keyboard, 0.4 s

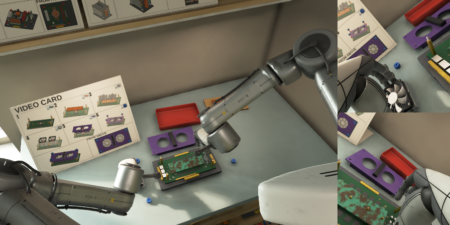R 102 833 594, 0 100 -1, -31 1 95, 31, tips 14 18 123, 17 83 124, 6 47 80, -11 43 71. L -156 888 509, 0 100 0, 32 0 -95, 62, tips 12 -12 133, 27 -90 135, 6 -92 135, -11 -47 60. Base. Camera 1734, -2 72 70, 100 3 0

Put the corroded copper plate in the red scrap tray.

L> z12 thumb -1 6 0 index -1 -5 0 middle 1 -4 0 ring 0 2 8
